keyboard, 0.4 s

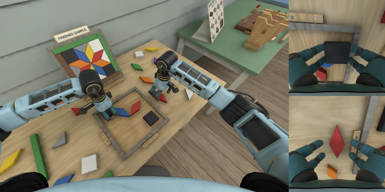R 89 533 384, 0 100 0, -77 0 -64, 61, tips 19 -39 121, 19 39 122, -19 39 122, -19 -38 122. L -181 524 268, -1 100 0, -68 -1 73, 52, tips 19 34 118, 19 -34 119, -19 -34 119, -19 34 119. Base. Head 0 55. Camera 567, 0 82 57, 100 0 0

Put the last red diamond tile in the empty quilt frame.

R> x1 L> d2 f1 x15
